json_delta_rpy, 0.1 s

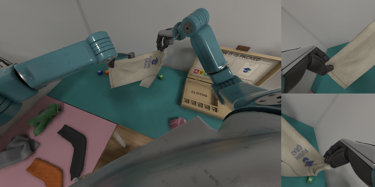R 526 -361 1088, 17 0 -98, 98 1 17, 0, tips 12 45 122, 22 55 125, 4 57 126. L 537 -85 1077, 18 -2 -98, -98 10 -18, 1, tips 17 -40 123, 20 -57 125, 4 -55 124. Base. Head -26 56. Camera 109 -32 1425, 50 -25 -83, -44 -90 0

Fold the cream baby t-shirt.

{"right": {"position": {"x": 4.2, "y": 6.5, "z": 0.0}, "rotation": {"roll": 0.0, "pitch": 0.0, "yaw": 0.7}}, "left": {"position": {"x": 0.7, "y": 6.4, "z": 0.1}, "rotation": {"roll": 0.1, "pitch": 0.2, "yaw": 0.6}, "grip": 0.00}, "base": {"forward": 0.0, "left": 0.0, "turn_left": -0.7}}
